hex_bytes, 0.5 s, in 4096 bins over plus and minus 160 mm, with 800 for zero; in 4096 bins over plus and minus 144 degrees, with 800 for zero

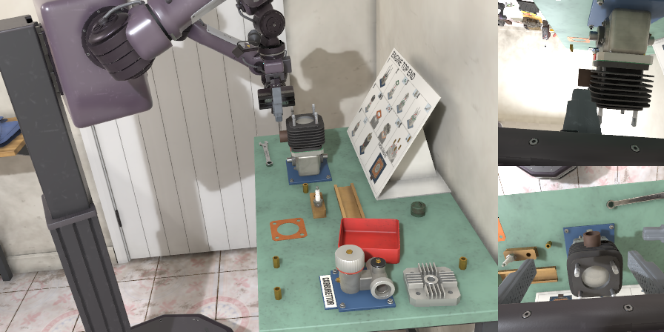R 16 521 1337, 1 100 0, 0 0 100, 110. L 17 620 1460, 1 26 -97, 100 -1 0, 0. Base. Camera 755, -5 47 88, 99 11 0

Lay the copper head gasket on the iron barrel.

7E880680980180380000081281E7FC8017FF7FCFF182F7FA800
